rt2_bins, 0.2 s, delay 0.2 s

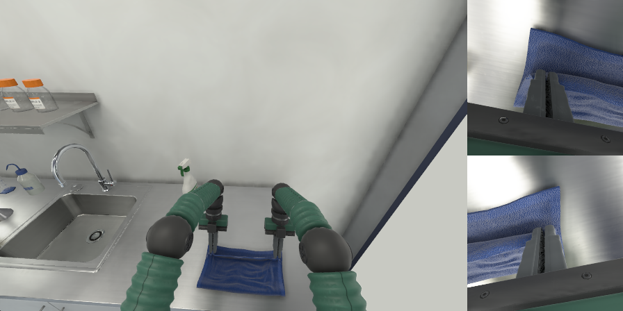R 527 -132 963, -38 -1 -92, 1 -100 0, 3. L 523 129 963, -39 0 -92, 1 -100 0, 3. Base. Camera 125 8 1689, 83 8 -55, 9 -100 0

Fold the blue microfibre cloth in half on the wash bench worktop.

0 129 127 128 128 128 128 246 129 128 128 128 128 128 246 128 128 128
